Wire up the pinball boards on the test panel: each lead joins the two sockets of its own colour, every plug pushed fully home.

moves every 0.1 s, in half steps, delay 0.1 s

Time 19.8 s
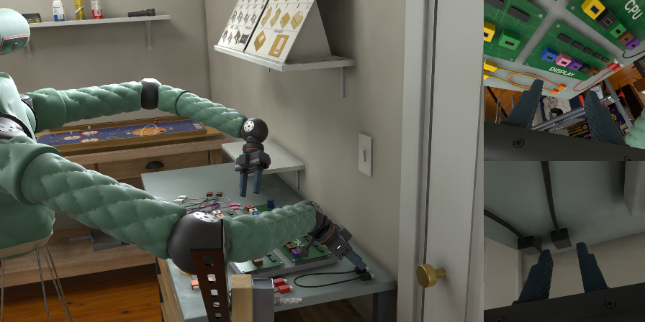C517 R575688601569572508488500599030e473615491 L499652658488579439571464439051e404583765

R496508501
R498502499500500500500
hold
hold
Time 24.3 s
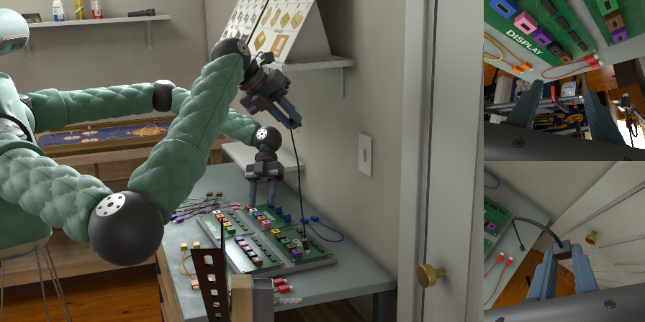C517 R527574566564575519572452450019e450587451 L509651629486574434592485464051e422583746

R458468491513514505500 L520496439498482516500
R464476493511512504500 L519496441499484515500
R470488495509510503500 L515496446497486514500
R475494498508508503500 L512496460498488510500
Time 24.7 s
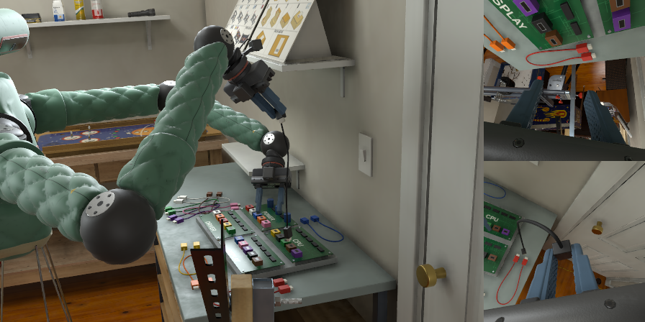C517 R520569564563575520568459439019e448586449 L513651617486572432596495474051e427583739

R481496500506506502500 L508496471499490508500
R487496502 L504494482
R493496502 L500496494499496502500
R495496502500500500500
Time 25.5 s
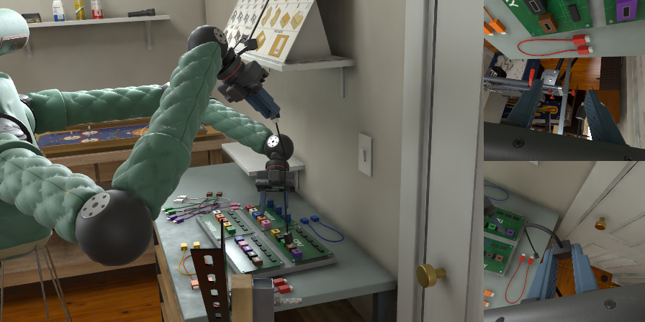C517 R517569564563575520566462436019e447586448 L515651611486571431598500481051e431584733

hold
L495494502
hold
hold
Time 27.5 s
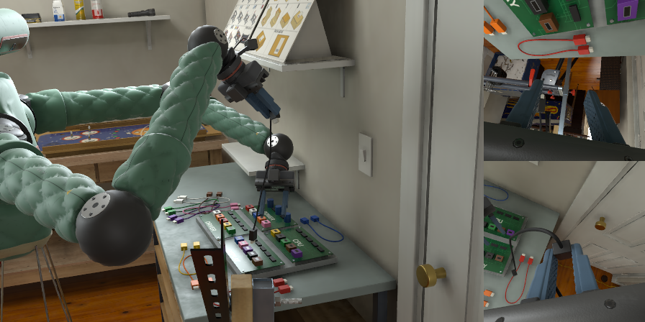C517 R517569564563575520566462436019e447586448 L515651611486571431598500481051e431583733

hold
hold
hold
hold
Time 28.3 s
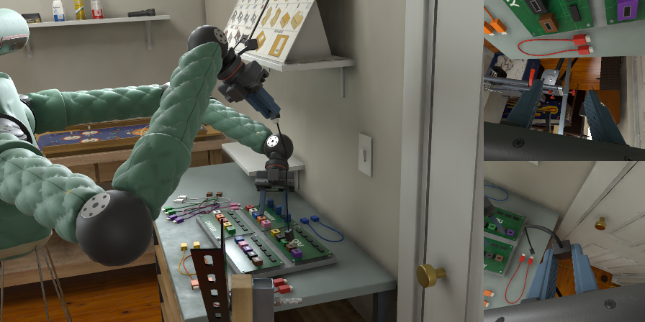C517 R517569564563575520566462436019e447586448 L515651611486571431598500481051e431583733

hold
hold
hold
hold
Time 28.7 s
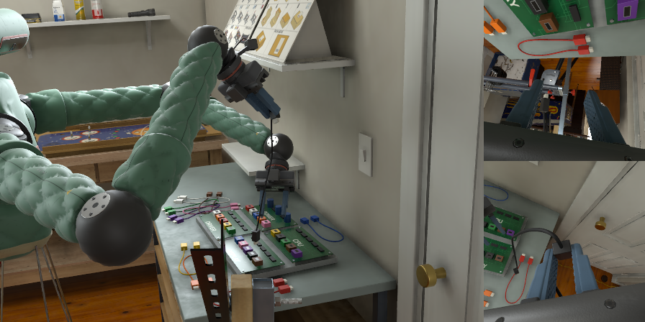C517 R517569564563575520566462436019e447586448 L515651611486571431598500481051e431583733

hold
hold
hold
hold
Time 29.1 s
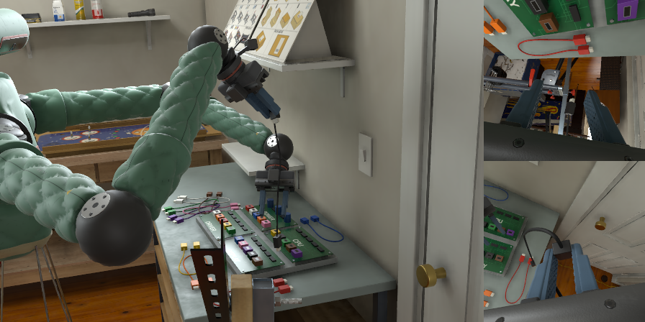C517 R517569564563575520566462436019e447586448 L515651611486571431598500481051e431583733

hold
hold
hold
hold
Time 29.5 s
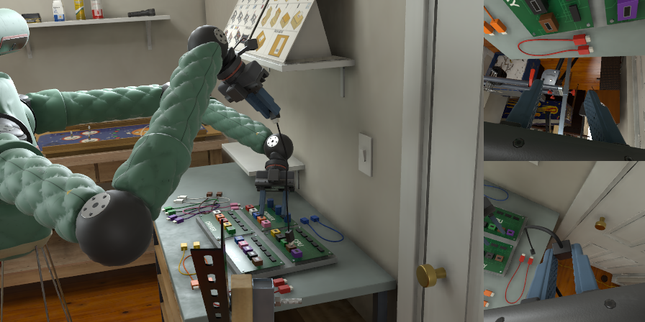C517 R517569564563575520566462436019e447586448 L515651611486571431598500481051e431583733

hold
hold
hold
hold
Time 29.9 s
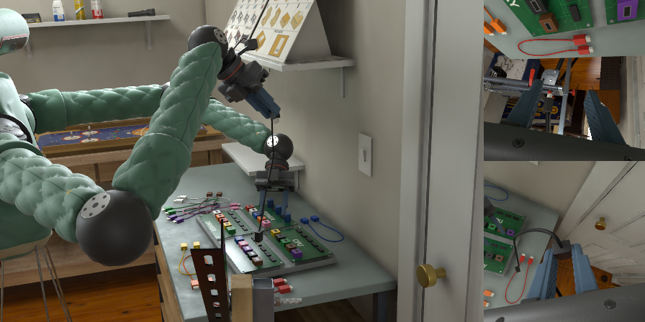C517 R517569564563575520566462436019e447586448 L515651611486571431598500481051e431583733

hold
hold
hold
hold
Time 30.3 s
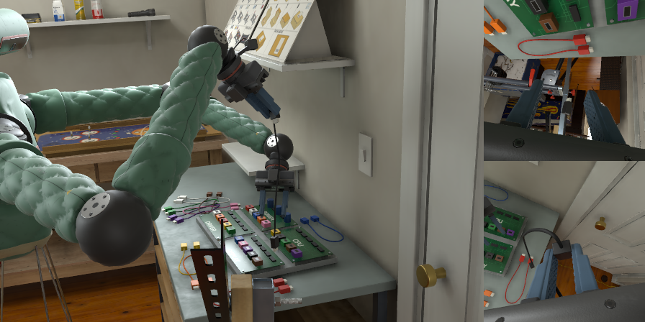C517 R517569564563575520566462436019e447586448 L515651611486571431598500481051e431583733

hold
hold
hold
hold
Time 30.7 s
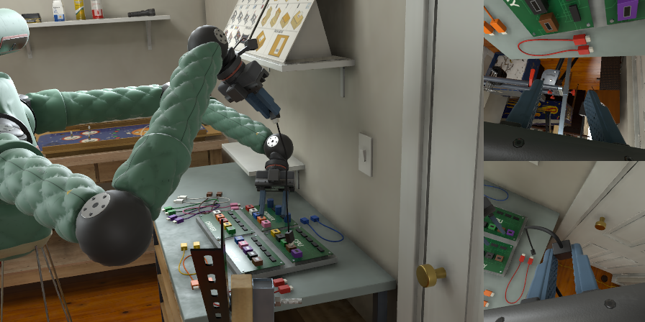C517 R517569564563575520566462436019e447586448 L515651611486571431598500481051e431583733

hold
hold
hold
hold
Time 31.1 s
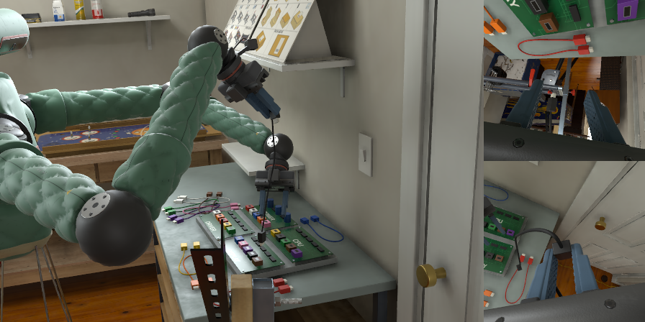C517 R517569564563575520566462436019e447586448 L515651611486571431598500481051e431583733

hold
hold
hold
hold
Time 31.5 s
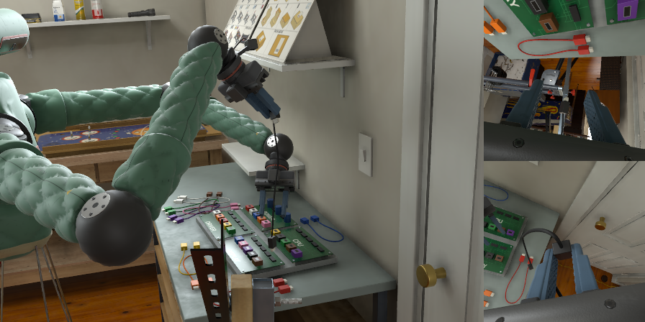C517 R517569564563575520566462436019e447586448 L515651611486571431598500481051e431583733

hold
hold
hold
hold
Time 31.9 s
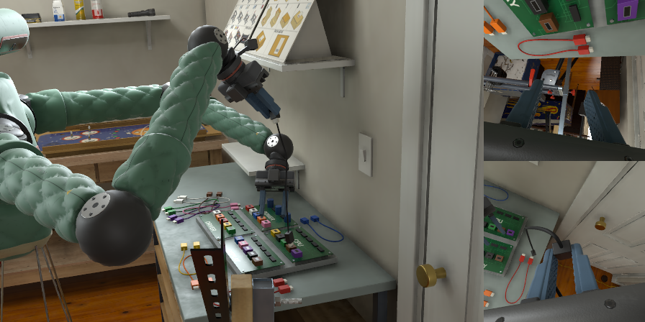C517 R517569564563575520566462436019e447586448 L515651611486571431598500481051e431583733

hold
hold
hold
hold
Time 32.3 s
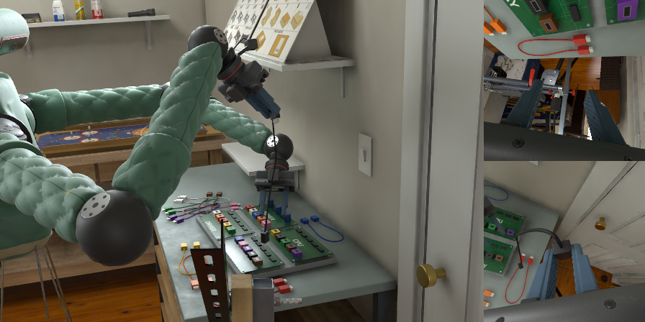C517 R517569564563575520566462436019e447586448 L515651611486571431598500481051e431583733

hold
hold
hold
hold
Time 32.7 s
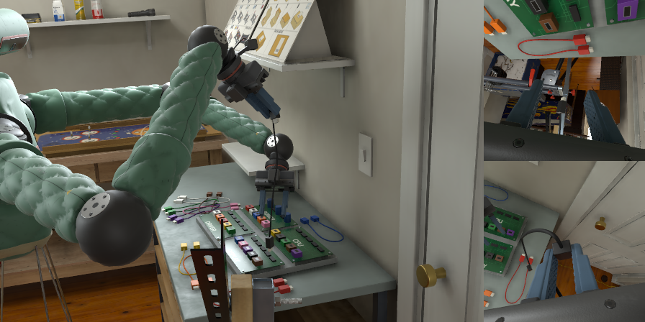C517 R517569564563575520566462436019e447586448 L515651611486571431598500481051e431583733

hold
hold
hold
hold
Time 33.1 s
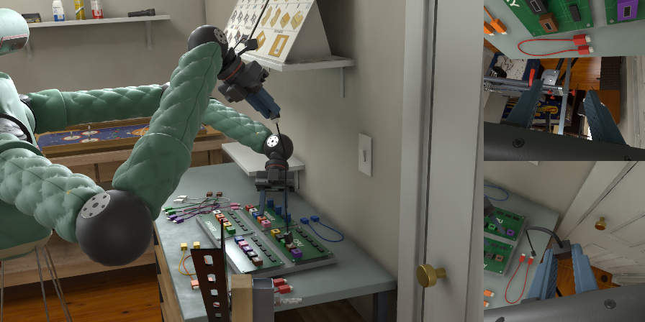C517 R517569564563575520566462436019e447586448 L515651611486571431598500481051e431583733

hold
hold
hold
hold
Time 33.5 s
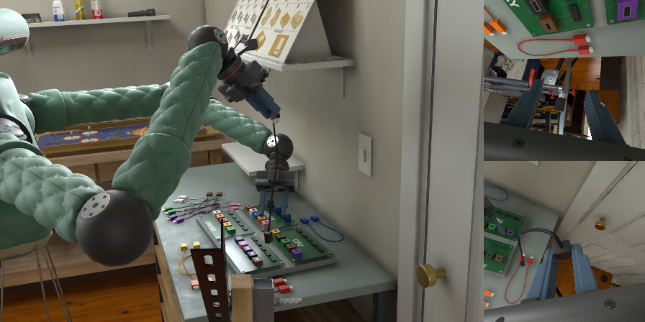C517 R517569564563575520566462436019e447586448 L515651611486571431598500481051e431583733

hold
hold
hold
hold
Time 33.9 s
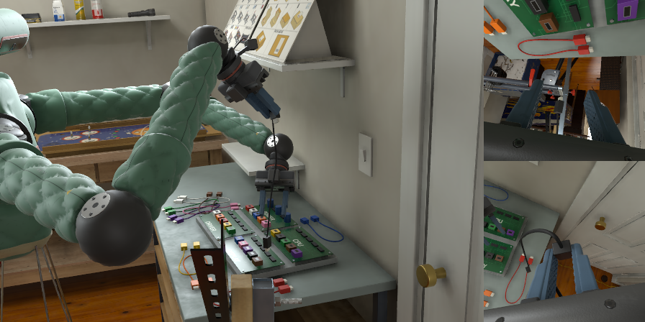C517 R517569564563575520566462436019e447586448 L515651611486571431598500481051e431583733

hold
hold
hold
hold
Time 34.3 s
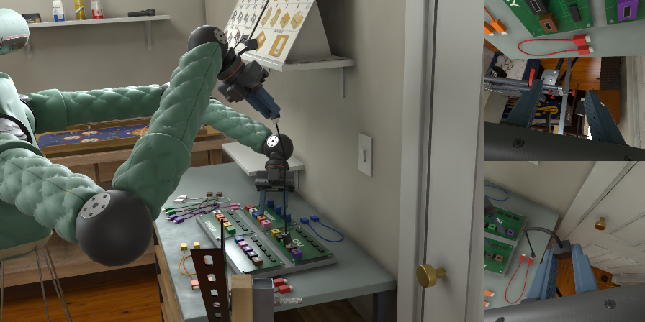C517 R517569564563575520566462436019e447586448 L515651611486571431598500481051e431583733

hold
hold
hold
hold
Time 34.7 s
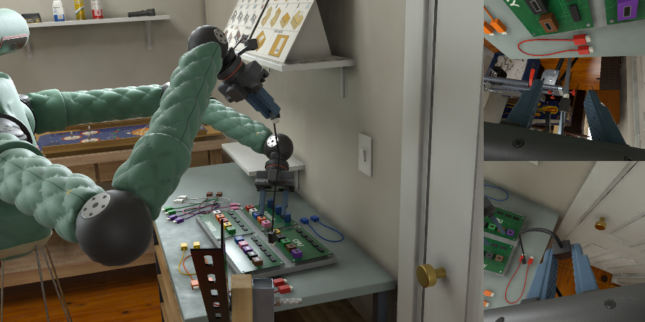C517 R517569564563575520566462436019e447586448 L515651611486571431598500481051e431583733

hold
hold
hold
hold
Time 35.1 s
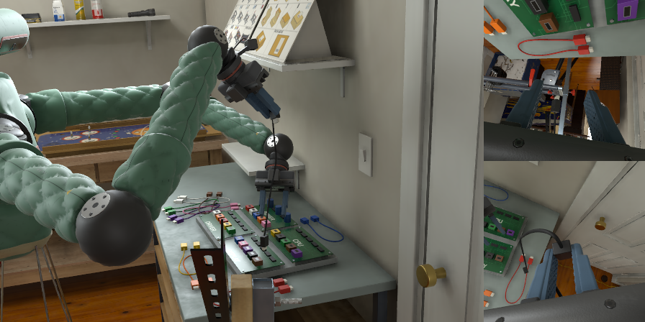C517 R517569564563575520566462436019e447586448 L515651611486571431598500481051e431583733

hold
hold
hold
hold
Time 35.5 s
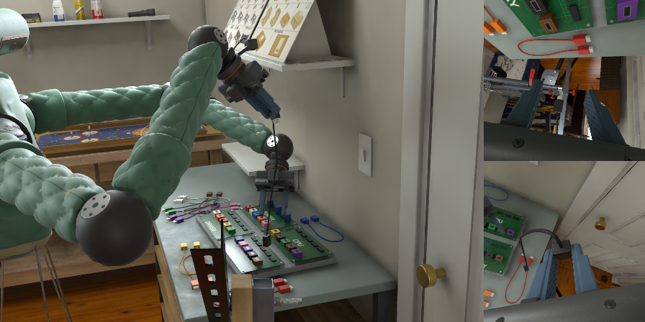C517 R517569564563575520566462436019e447586448 L515651611486571431598500481051e431583733

hold
hold
hold
hold
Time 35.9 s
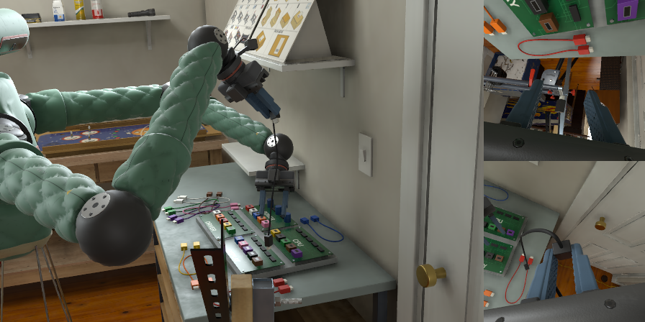C517 R517569564563575520566462436019e447586448 L515651611486571431598500481051e431583733

hold
hold
hold
hold
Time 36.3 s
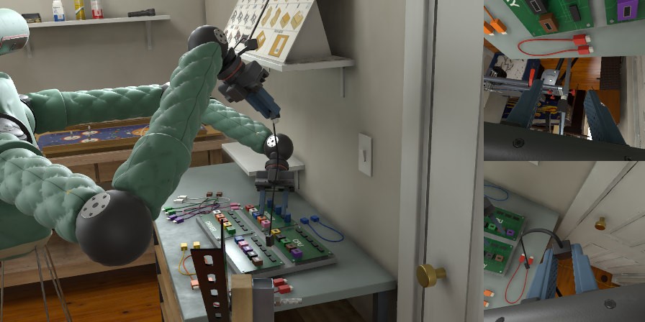C517 R517569564563575520566462436019e447586448 L515651611486571431598500481051e431583733

hold
hold
hold
hold
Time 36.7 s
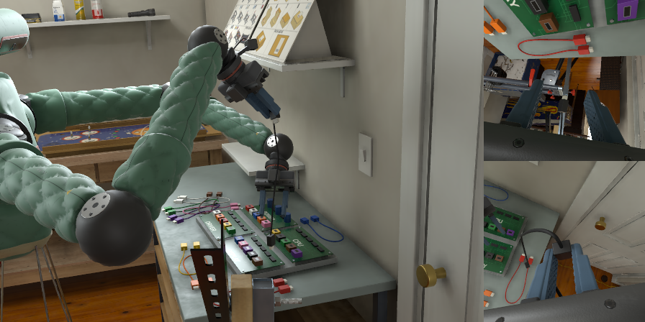C517 R517569564563575520566462436019e447586448 L515651611486571431598500481051e431583733

hold
hold
hold
hold
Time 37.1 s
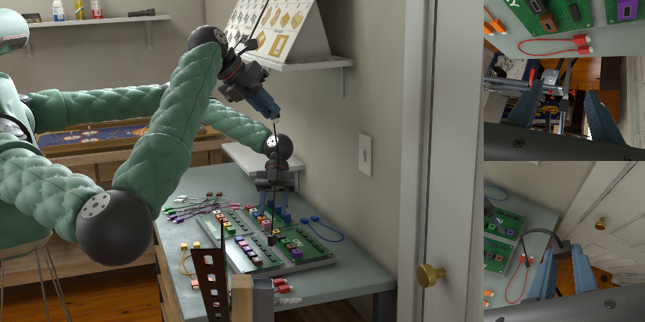C517 R517569564563575520566462436019e447586448 L515651611486571431598500481051e431583733

hold
hold
L498498489500506500500
L501500475501512498500
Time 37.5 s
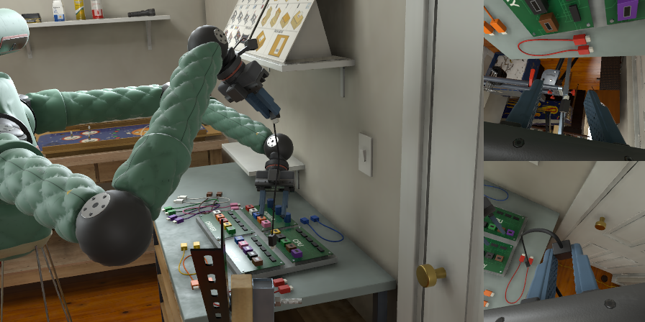C517 R517569564563575520566462436019e447586448 L515651611486571431598500480051e431583733

L502502454503518499500
L505504440503524499500
L506504430503528499500
L506506430500530500500
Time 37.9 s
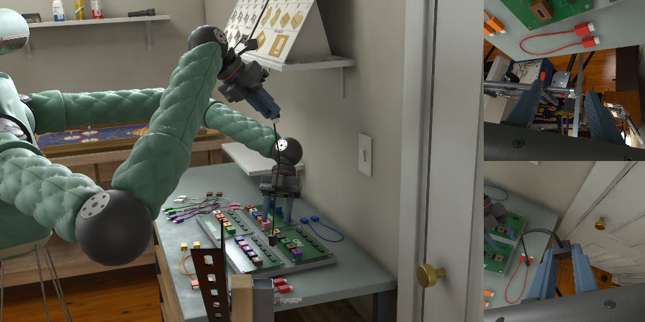C517 R517569564563575520566462436019e447586448 L517652598474572436593500462051e439586718

L505504432497528501500
L503504437497526501500
L502500454498520499500
L499500468498514499500
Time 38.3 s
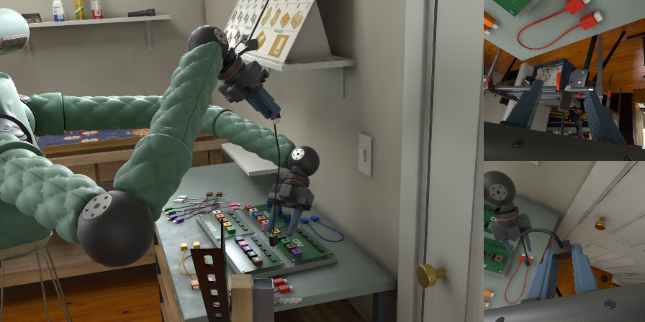C517 R517569564563575520566462436019e447586448 L518654585462571441584500446051e444590703

L498498487
L497496497500502500500
L497496501
hold
